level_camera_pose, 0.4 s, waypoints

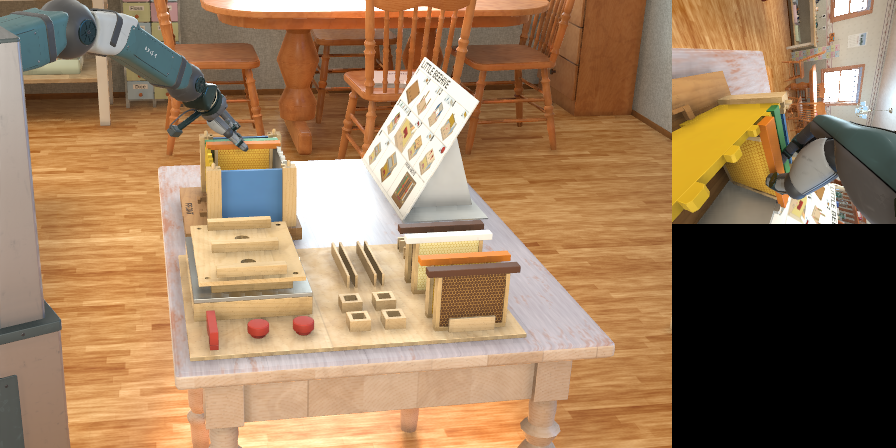R -187 649 2095, 63 76 16, -20 -3 98, 8, tips 16 29 124, 16 60 125, 7 44 64. Base. Camera 804, 1 37 93, 100 -2 0
R453662774563576516480497598008t500500500i500500500m500500500 B500500500

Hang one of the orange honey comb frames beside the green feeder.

R453661774563576515480497598012t500498500i500503500 B500500501
